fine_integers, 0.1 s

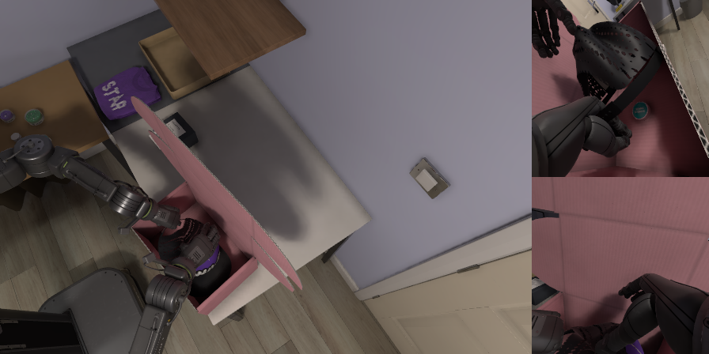R 627 -149 247, 12 57 -81, 98 5 19, 76, tips 14 -6 104, 17 81 107, 3 85 106, -11 85 102, -24 85 88. L 575 -33 114, 3 15 -99, -66 74 9, 0, tips 12 -32 103, 20 -37 104, 5 -39 106, -8 -35 50, -18 -34 46. Base. Camera 655 -450 1169, 22 34 -91, 84 -55 0
62723,-14917,24699,-18168,-20361,-7720,7572,1374,-566,10445,1739,8068,10670,341,8463,10551,-1081,8468,10234,-2368,8452,8762,57533,-3264,11393,-10775,28609,1998,0,1182,-3227,10326,1980,-3709,10380,458,-3859,10550,-800,-3454,5010,-1811,-3405,4589,0,0,0

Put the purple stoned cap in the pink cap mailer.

62756,-15703,25287,-18649,-19935,-7245,8060,793,-1242,10176,1791,8453,10499,297,8488,10577,-1069,8501,10156,-2375,8500,8748,57572,-3003,11119,-10913,28654,1967,39,1200,-3433,10263,2015,-3665,10388,477,-3699,10512,-814,-3463,5030,-1794,-3371,4517,0,-6,-1
